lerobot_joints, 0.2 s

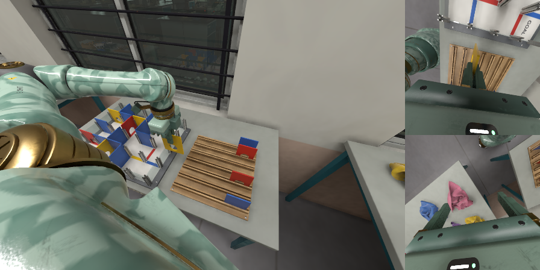R joints 115 -20 68 96 3 154 30, 403 -412 461, 0 0 -100, 0 100 0, 110. L joints 113 90 -111 139 119 -104 12, 306 353 207, 0 -1 -100, 94 34 0, 3. Torso joints 326. Base. Head 41 48. Camera 131 52 592, 51 44 -74, 65 -76 0
{"right_j1.pos": 114.7, "right_j2.pos": -20.0, "right_j3.pos": 67.6, "right_j4.pos": 96.5, "right_j5.pos": 3.0, "right_j6.pos": 154.2, "right_j7.pos": 30.0, "right_grip.pos": 100, "left_j1.pos": 112.8, "left_j2.pos": 89.9, "left_j3.pos": -110.7, "left_j4.pos": 139.1, "left_j5.pos": 119.1, "left_j6.pos": -104.2, "left_j7.pos": 12.1, "left_grip.pos": 3, "t1.pos": 325.6, "forward.pos": 0.0, "left.pos": 0.0, "turn_left.pos": 0.0, "pan.pos": 40.6, "tilt.pos": 47.6}

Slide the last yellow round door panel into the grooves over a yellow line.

{"right_j1.pos": 114.7, "right_j2.pos": -20.0, "right_j3.pos": 67.5, "right_j4.pos": 96.5, "right_j5.pos": 3.1, "right_j6.pos": 154.2, "right_j7.pos": 30.0, "right_grip.pos": 100, "left_j1.pos": 112.2, "left_j2.pos": 100.9, "left_j3.pos": -108.4, "left_j4.pos": 137.6, "left_j5.pos": 120.3, "left_j6.pos": -108.9, "left_j7.pos": 2.2, "left_grip.pos": 0, "t1.pos": 325.6, "forward.pos": 0.0, "left.pos": 0.0, "turn_left.pos": 0.0, "pan.pos": 40.5, "tilt.pos": 47.6}
